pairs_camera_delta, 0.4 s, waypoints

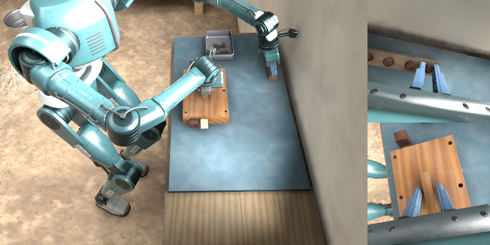R 74 -122 1236, 4 16 99, 100 -2 -4, 32. L 331 -193 1308, 29 61 73, -2 77 -64, 16. Base. Camera 1756, -5 -63 -77

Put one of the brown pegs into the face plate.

R: position x=-1 y=-7 z=-10 | L: position x=-1 y=-8 z=-10 grip=-9 | base forward=+0 left=+0 turn_left=+0.0
